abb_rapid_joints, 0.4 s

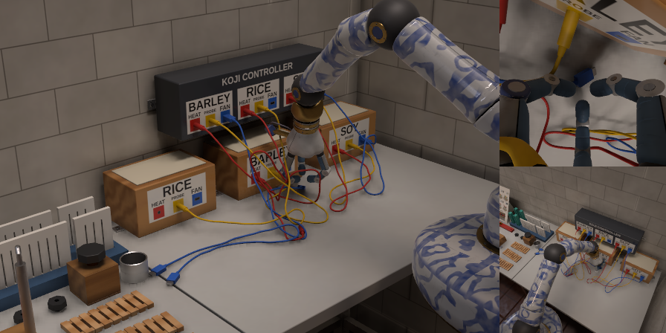R joints -10 52 -16 82 7 36 93, 657 -45 839, 20 -15 -97, -14 -98 12, 20, tips 0 -18 133, 16 9 133, -16 9 133. Torso joints 534. Base. Camera -499 1107 1548, 70 -60 -38, -65 -76 -1
MoveAbsJ [-9.5,52.5,-16.1,81.7,6.8,35.5,93.2], vmax, fine, tool0;
g_MoveTo 20.1;
Set_thumb [0.0,-17.7,132.6];
Set_index [15.8,9.0,132.8];
Set_middle [-16.0,9.0,133.0];
Set_torso [534.3];
Set_base [0.0,0.0,0.0];

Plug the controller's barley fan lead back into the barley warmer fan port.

MoveAbsJ [-9.9,56.1,-16.3,79.2,8.4,36.5,96.5], vmax, fine, tool0;
Set_thumb [0.0,-18.3,133.2];
Set_index [15.8,9.1,132.7];
Set_middle [-16.0,8.6,133.4];
